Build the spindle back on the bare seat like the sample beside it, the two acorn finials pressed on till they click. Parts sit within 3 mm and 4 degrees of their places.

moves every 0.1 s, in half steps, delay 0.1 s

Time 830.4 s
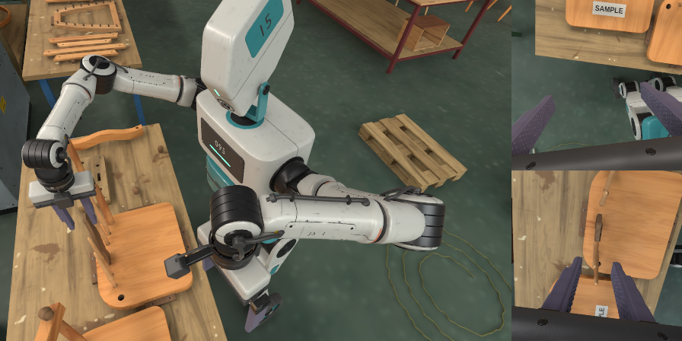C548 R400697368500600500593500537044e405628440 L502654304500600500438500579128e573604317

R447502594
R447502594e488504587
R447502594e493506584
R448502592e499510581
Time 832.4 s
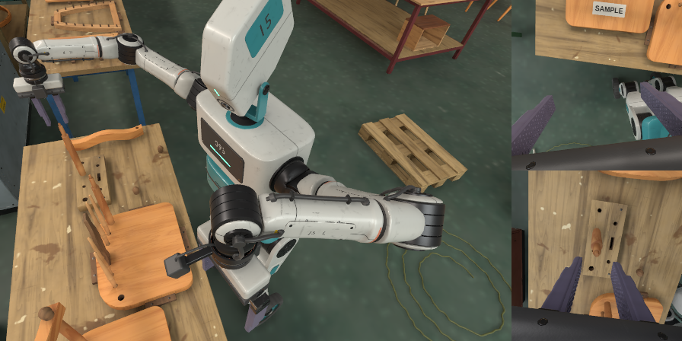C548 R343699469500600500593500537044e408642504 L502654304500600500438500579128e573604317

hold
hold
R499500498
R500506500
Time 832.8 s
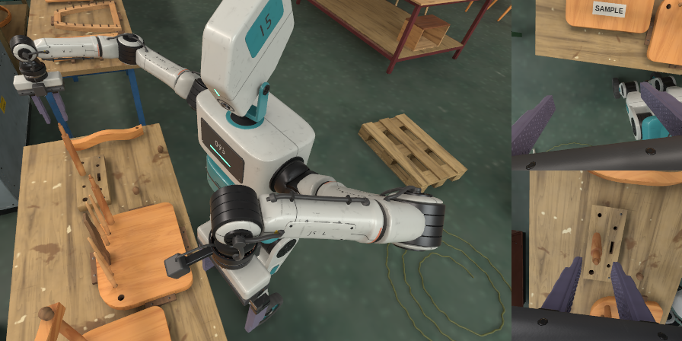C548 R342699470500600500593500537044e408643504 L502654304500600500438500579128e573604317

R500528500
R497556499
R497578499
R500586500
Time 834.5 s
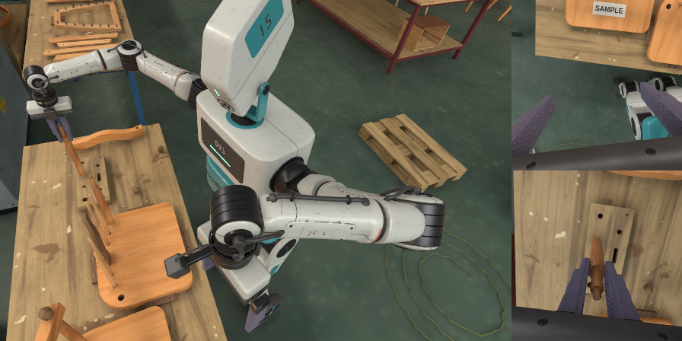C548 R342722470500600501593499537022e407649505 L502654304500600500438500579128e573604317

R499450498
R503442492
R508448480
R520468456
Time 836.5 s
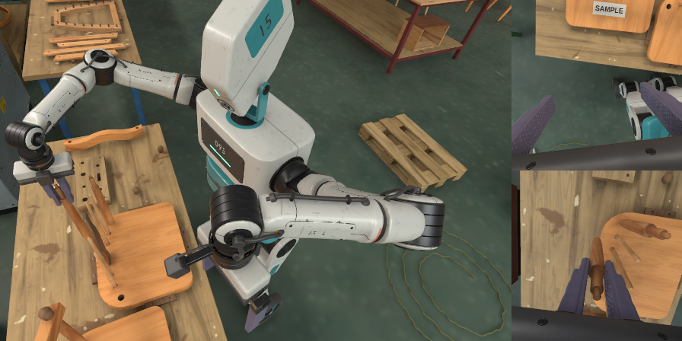C548 R376709388500600502593499537022e398636461 L502654304500600500438500579128e573604317

R540500403
R540498403
R541500405
R541500405
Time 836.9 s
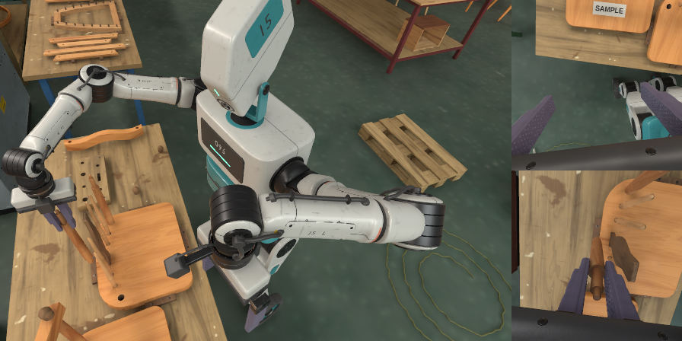C548 R386709367500600502593499537022e401636441 L502654304500600500438500579128e573604317

R544500406
R554502412
R566506423
R577508449e532494461
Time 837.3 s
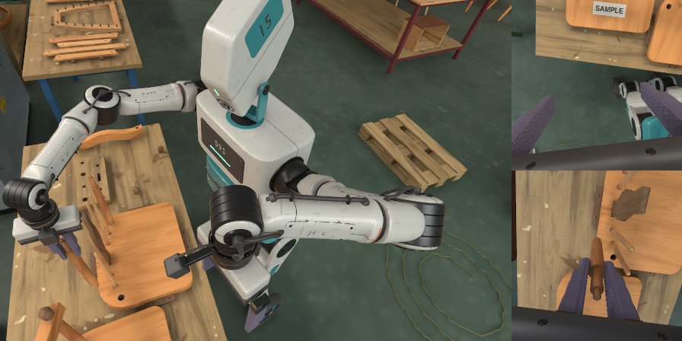C548 R397710347500600502593499537022e411639421 L502654304500600500438500579128e573604317

R586512474
R572510495
R550508506
R523504506
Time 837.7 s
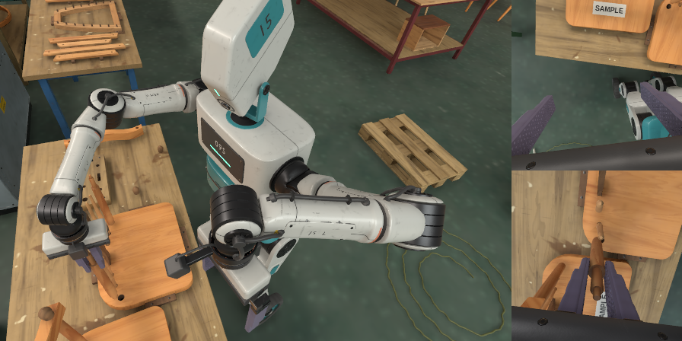C548 R414712342499600501593500537022e415638416 L502654304500600500438500579128e573604317

R507500501
hold
hold
R501508502
R501520502
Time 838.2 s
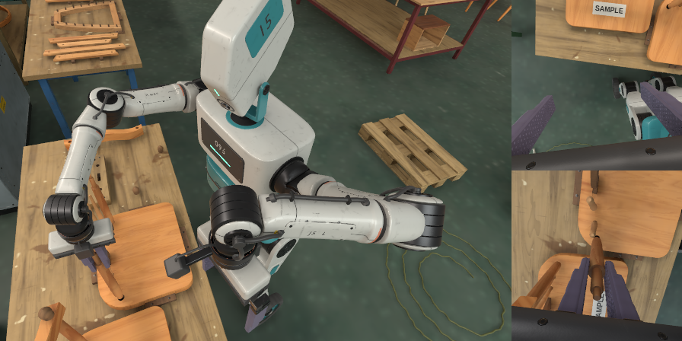C548 R415713342500600501593500537022e415637416 L502654304500600500438500579128e573604317

R498530501
R498536501
R500538500
R500536500
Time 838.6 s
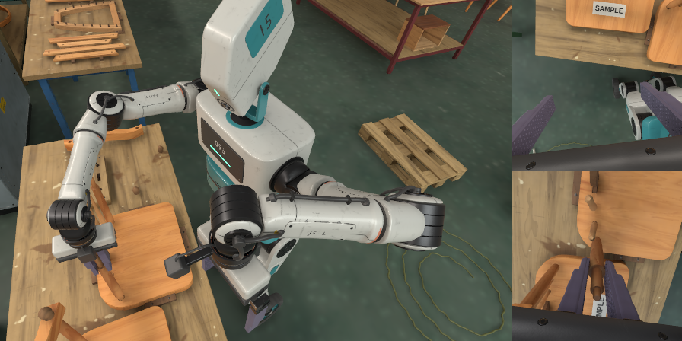C548 R415719343500600501593500537022e414640416 L502654304500600500438500579128e573604317

R500520500
R500506500
hold
hold
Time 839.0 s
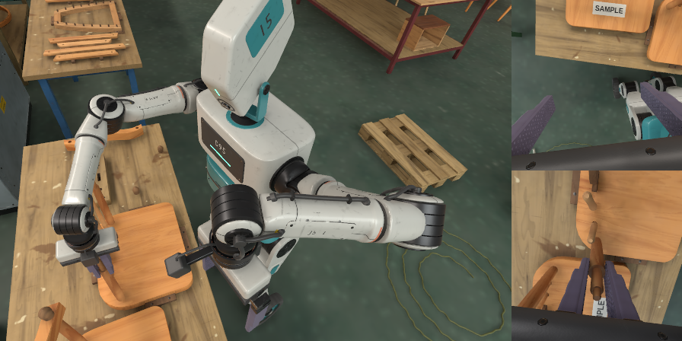C548 R416723342500600501593500537022e414643416 L502654304500600500438500579128e573604317

R500504500500500500518
R500502500500500500522
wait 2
R500500500
R500494500
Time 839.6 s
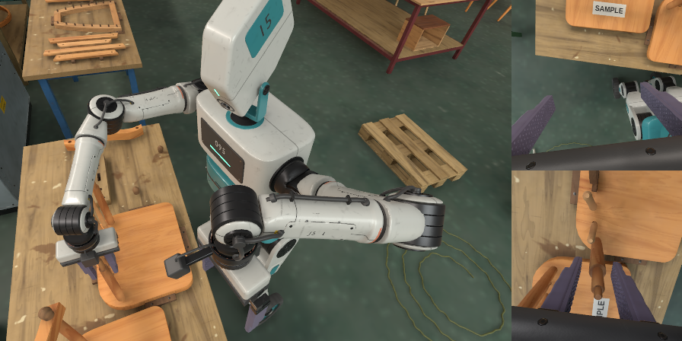C548 R416723342500600501593500537044e414643416 L502654304500600500438500579128e573604317

R500472500
R500448500
R499426503
R497418508500500500514
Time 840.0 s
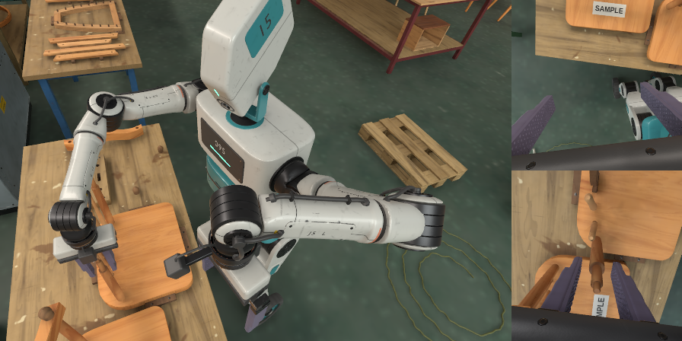C548 R416717342500600501593500537044e414640416 L502654304500600500438500579128e573604317

R490422525
R483434547502504499500
R476454568502514499500
R468476583500524500500e465470581
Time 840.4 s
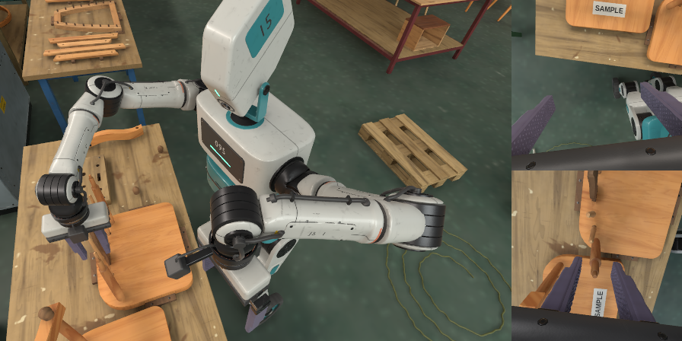C548 R414700348500600501593500536044e412631423 L502654304500600500438500579128e573604317

R465492594500528500500e464476592
R464498601502526499500e467488598
R462502602502524499500e473496597
R462502602502522499500e480498598
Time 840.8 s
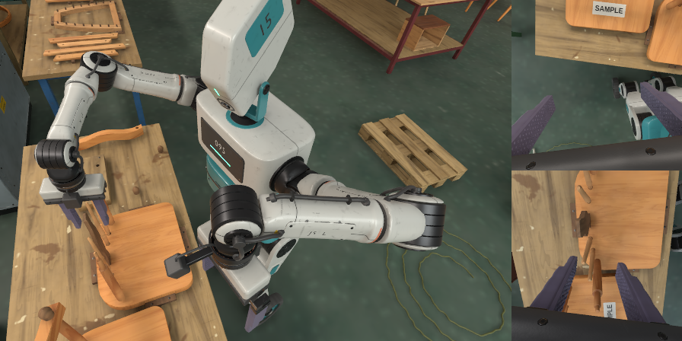C548 R406697368500600501598500517058e405626443 L502654304500600500438500579128e573604317

R464500601502522499500
R464500601502524499500
R462502602502524499500
R462504602502522499500
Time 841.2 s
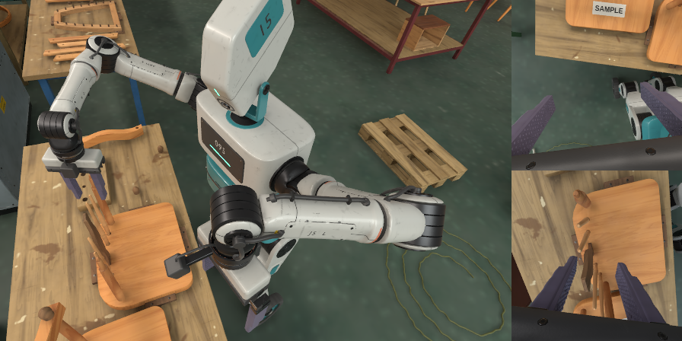C548 R398697391500600500600500499058e401627466 L502654304500600500438500579128e573604317

R461506600502522499500
R461512600503522501500e516520588
R464516601501520502500e521524586
R463518600500520500500
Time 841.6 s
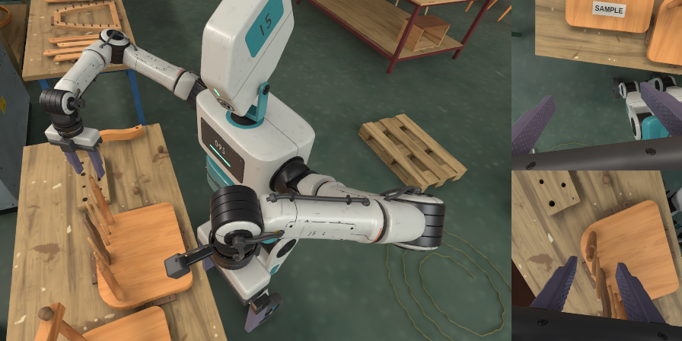C548 R389699414501600501598499482058e403632487 L502654304500600500438500579128e573604317

R463522600502524499500
R465526599503526501500
R466532596503526501500
R466536596500524500500
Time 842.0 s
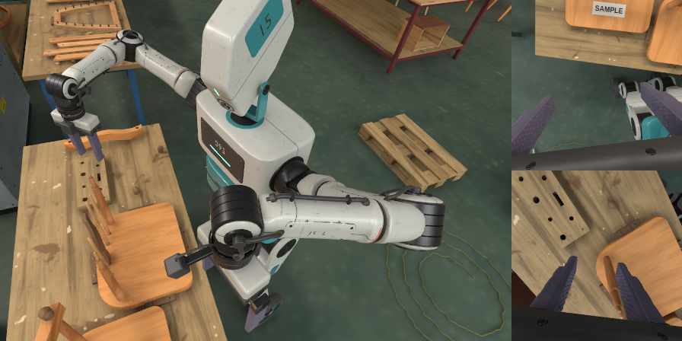C548 R381704436501600500594500465058e409641505 L502654304500600500438500579128e573604317

R463538595500524500500
R465540594503524501500
R467542593503522501500
R467542593501522502500
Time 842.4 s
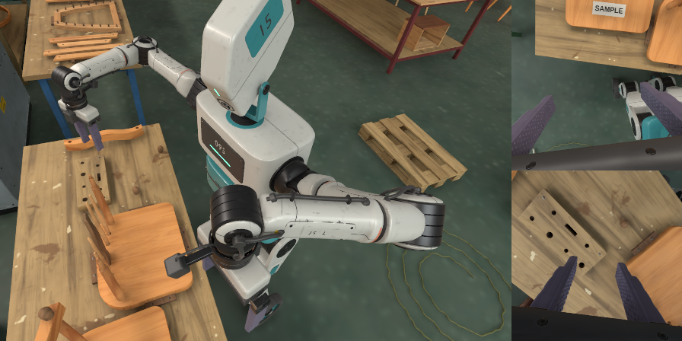C548 R374712457501600500585499448058e417651518 L502654304500600500438500579128e573604317

R465542594501524502500
R464542592500524500500
R466542591500522500500
R467542593503522501500e522522511
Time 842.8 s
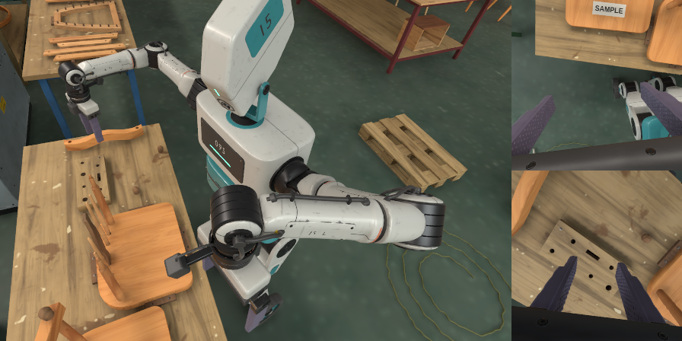C548 R366722478501600499575499433058e424658525 L502654304500600500438500579128e573604317

R467542593501524502500
R466542591501524502500
R467544593501522502500
R464542592501522502500
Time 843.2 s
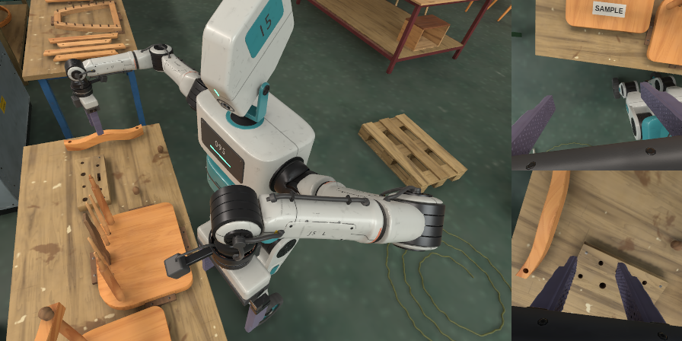C548 R359732499501600500561499421058e428661527 L502654304500600500438500579128e573605317

R465540590501522502500
R468538583501520502500
R474530567503516501500
R481522546503512501500
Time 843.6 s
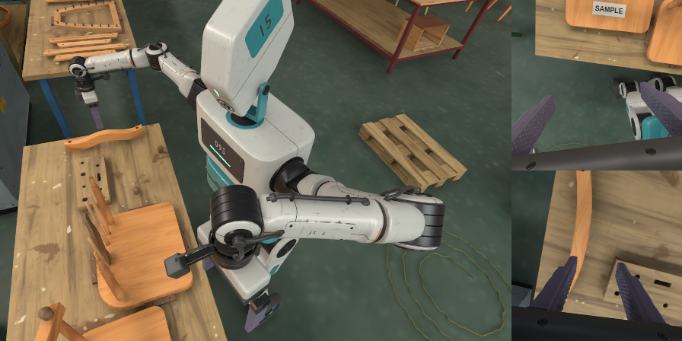C548 R351741519501600499547499412058e424659525 L502654304500600500438500579128e573605317

R489512522501506502500
hold
hold
hold
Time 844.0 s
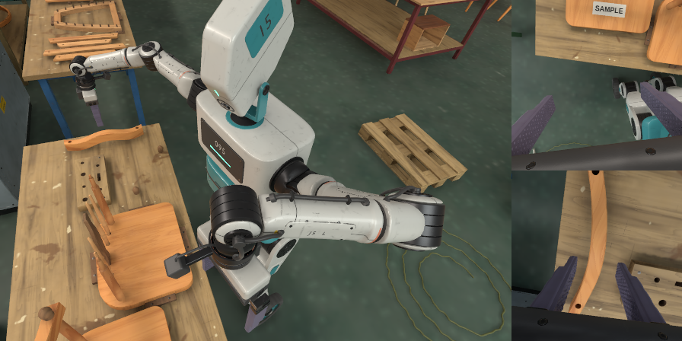C548 R349744526500600500542500409058e421658522 L502654304500600500438500579128e573605317

hold
R500522500
R500544500
R498560501
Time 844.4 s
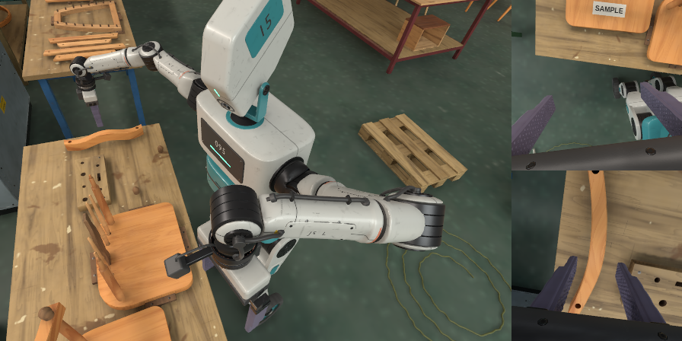C548 R349746525500600500542500409058e421658522 L502654304500600500438500579128e573605317

R497568499e471510470
R497572499e473522469 Le498502501
R499568498500502500500e476532470
R501558497
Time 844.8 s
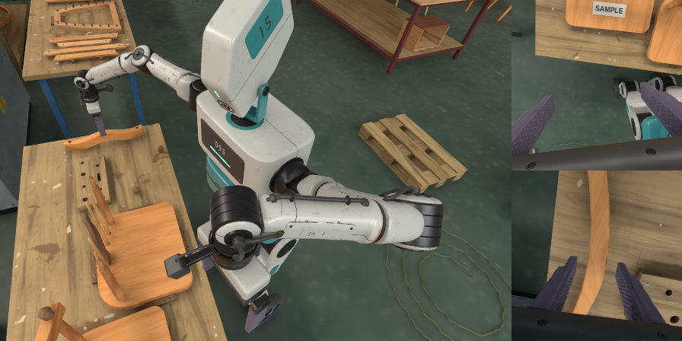C548 R348760525500600500542500409058e415660515 L502654304500600500438500579128e573605318

R502544499
R500524500
hold
hold
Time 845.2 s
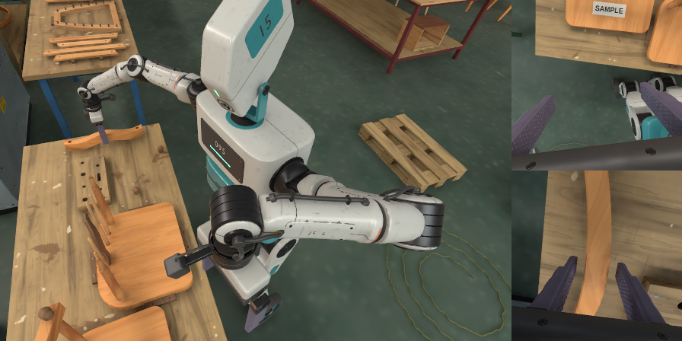C548 R348770525500600500541500409058e411665511 L502654304500600500438500579128e573605318

R501498502502500499460
R501500502502500499460
R500500500500500500460
hold
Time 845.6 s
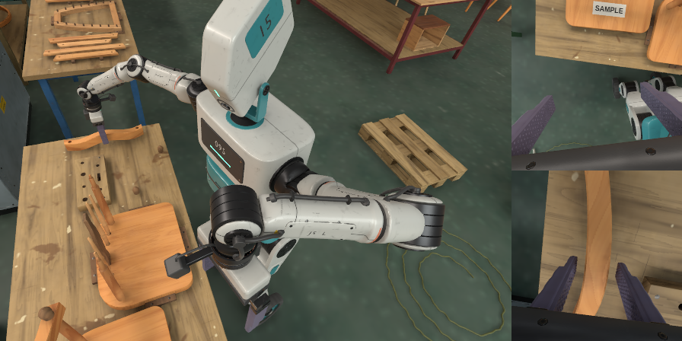C548 R348770525501600501542500409058e411665511 L502654304500600500438500579128e573605318

R500500500500500500460
R500500500500500500490
R500496500500500500490
R499474498500500500490
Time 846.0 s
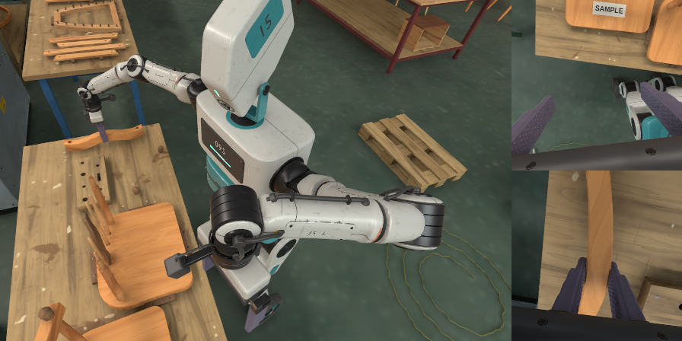C548 R348770525500600501541500409031e411665511 L502654304500600500438500579128e573605318

R501446497
R506432486500502500500
R513428469498506501500
R520434447498516501500
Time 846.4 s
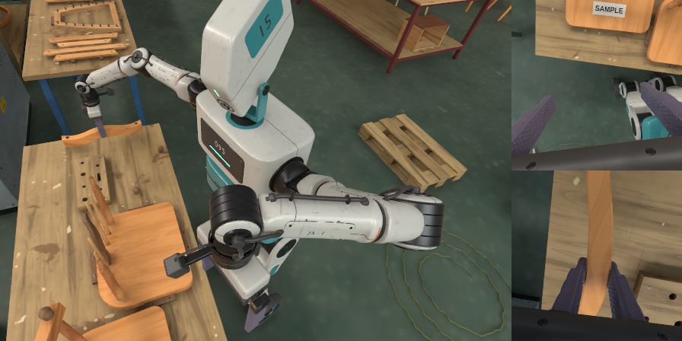C548 R349760524501600501541501409030e416660516 L502654304500600500438500579128e573605318

R527442430499526498500
R531444419499530498500
R532444414500530500500
R535444410500528500500
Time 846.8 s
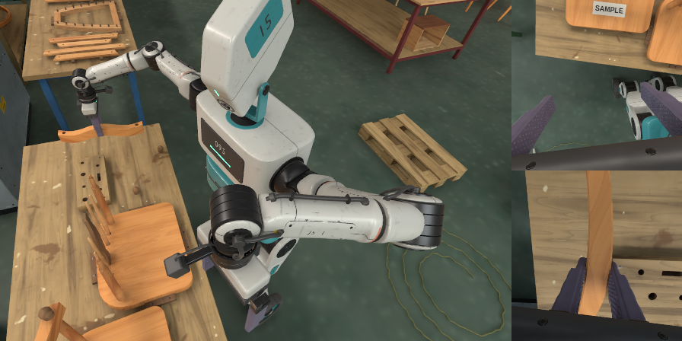C548 R354747509501600501525500403030e424658525 L502654304500600500438500579128e573605318

R535444410497528499500
R533444411497528499500
R533444411499528498500
R535444410499528498500
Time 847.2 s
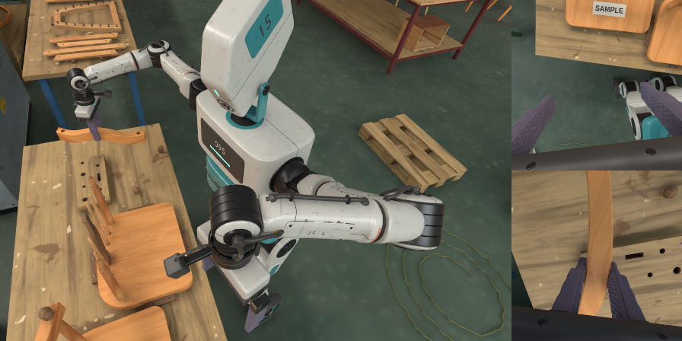C548 R362734490500600500502500400030e427658526 L502654304500600500438500579128e573605318

R535444410499528498500
R536442412499528498500
R534442413499528498500
R533444411499528498500
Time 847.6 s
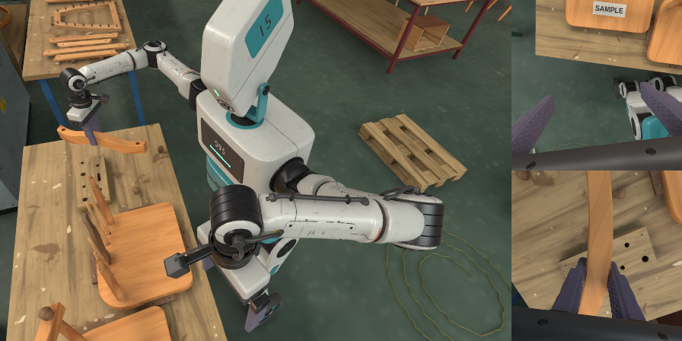C548 R369722470500600500480501402030e422656523 L502654304500600500438500579128e573605318

R535444410500528500500e465480462
R535444410498528501500e466472459
R534442413497528499500
R532442414499528498500
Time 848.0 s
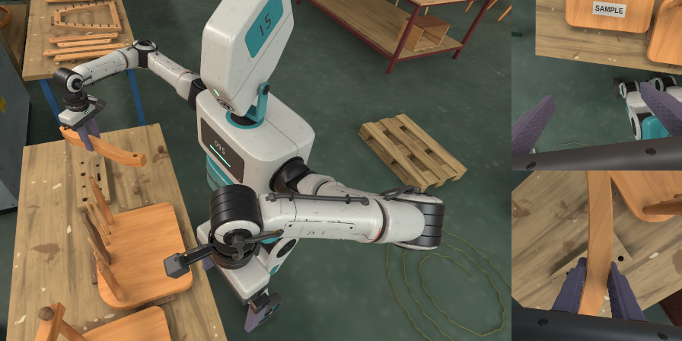C548 R377710451500600500459500409030e414652515 L502654304500600500438500579128e573604317

R534444413500528500500
R534448413500530500500
R532450412499532498500
R528458414499532498500e474462430
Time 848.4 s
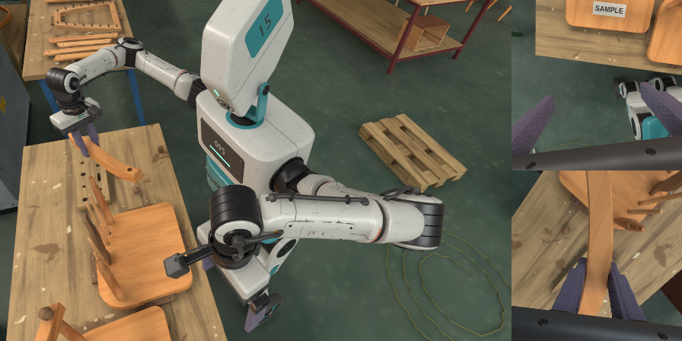C548 R385697431500600500440500420030e406645502 L502654304500600500438500579128e573605318

R523466414498530501500e479460428
R522472406498528501500e481464420
R522478399500524500500
R520488393500522500500
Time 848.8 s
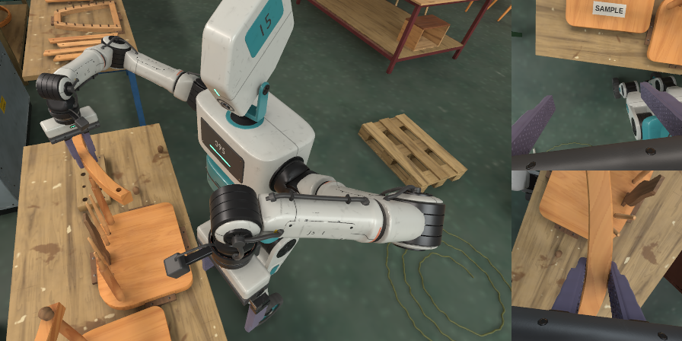C548 R390690411500600500423500437030e401636484 L502654304500600500438500579128e573604317

R517496393498524501500
R516500395497526499500
R513504402497526499500
R509504421498520501500
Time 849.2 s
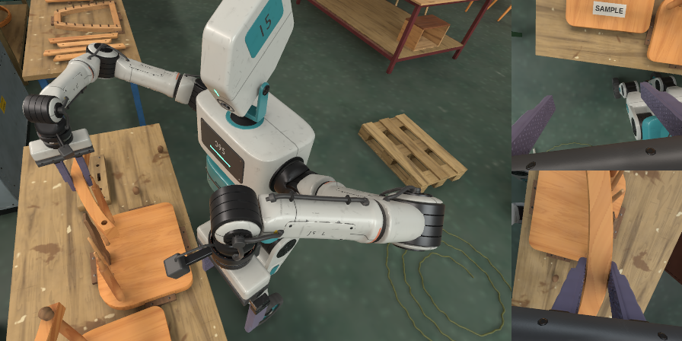C548 R394688388501600500412501453030e399632462 L502654304500600500438500579128e573604318

R506504445498514501500
R502500472
R499498494500502500500
hold
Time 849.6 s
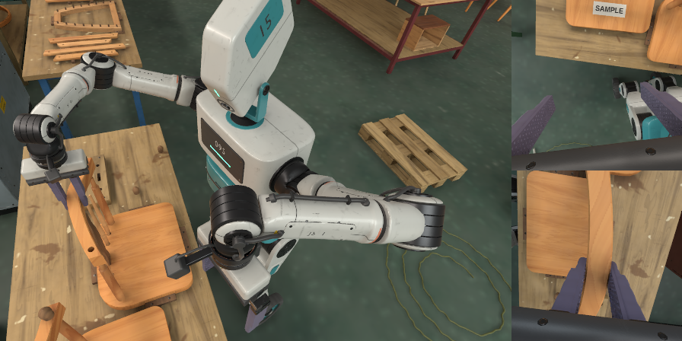C548 R396689375500600499407500463030e401632450 L502654304500600500438500579128e573604317

hold
R502502504
R503508505
R502520504
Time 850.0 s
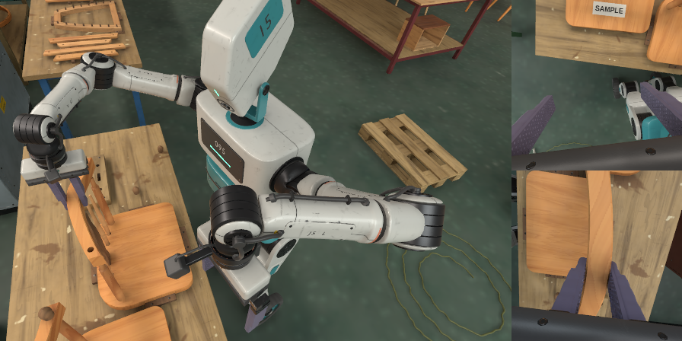C548 R396690375500600499407500463030e401632450 L502654304500600500438500579128e573605317

R501530502
R500536500
R500536500
R501534502
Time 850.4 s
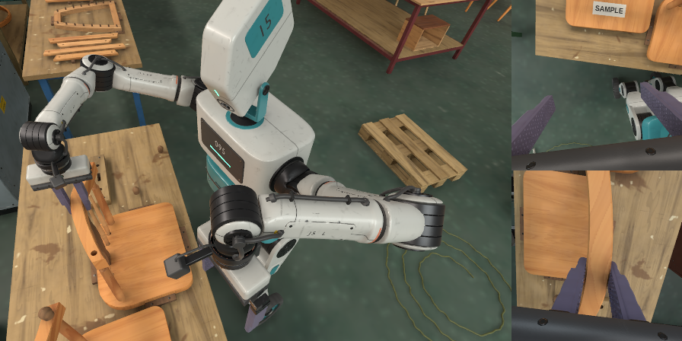C548 R396696375500600499407500463031e400634450 L502654304500600500438500579128e573605317

R500532500
R500528500
R502522499
R502520499
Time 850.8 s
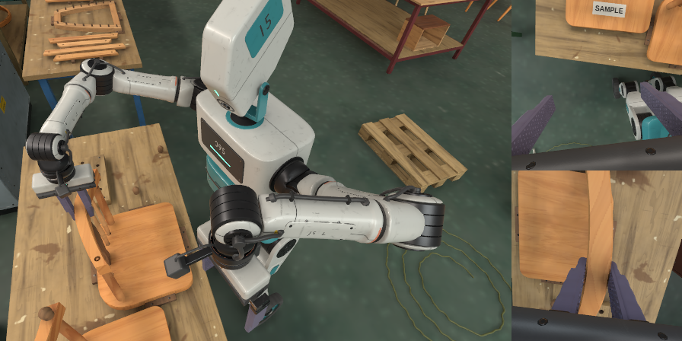C548 R396704375500600500407500463030e399638451 L502654304500600500438500579128e573605317

R501520502
R500512500
hold
hold
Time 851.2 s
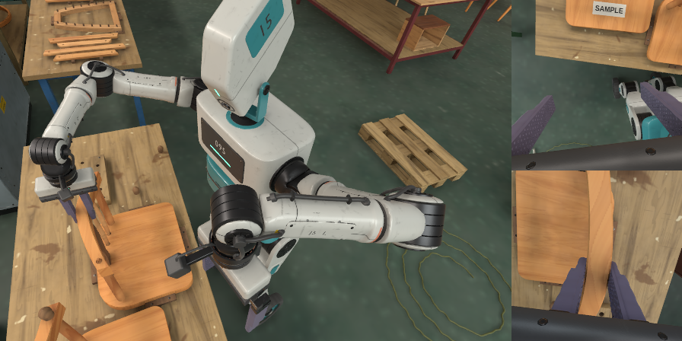C548 R396706375500600500407500463031e398639451 L502654304500600500438500579128e573604317

hold
R499504503
R498500505500500500520e501492506
hold
R499498503
